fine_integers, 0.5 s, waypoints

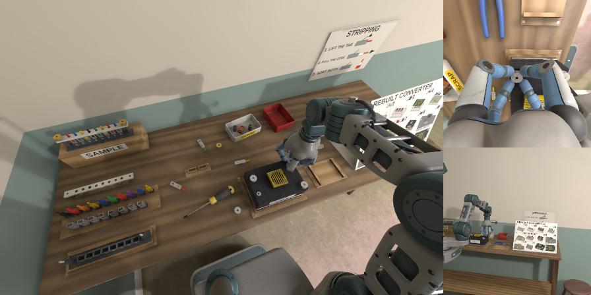R 315 432 107, 0 0 -100, -72 -69 0, 23, tips 0 -21 154, 21 0 155, 0 20 154, -22 0 155. Base. Head 70 58. Camera -36 228 696, 18 50 -85, 94 -34 0
31481,43172,10683,28902,-12305,-10,2257,0,-2119,15433,2069,0,15470,0,2038,15422,-2178,0,15501,0,0,0,12204,10117

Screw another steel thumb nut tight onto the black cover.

31476,43188,10824,29270,-11308,6,2726,0,-2363,15456,2251,0,15355,0,2390,15422,-2378,0,15501,-7,2,1,12191,10119
